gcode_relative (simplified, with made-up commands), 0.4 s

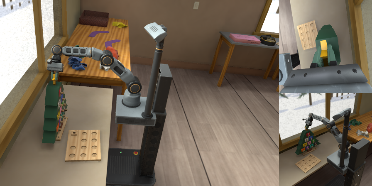R 613 200 434, 0 57 -82, 100 1 1, 14. Base. Camera 222 1678 1261, -11 -85 -51, -99 5 13

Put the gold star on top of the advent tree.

G91 G1 X-1.1 Y2.3 Z-17.2 A-0.3 B-0.1 C0.0 S0.0
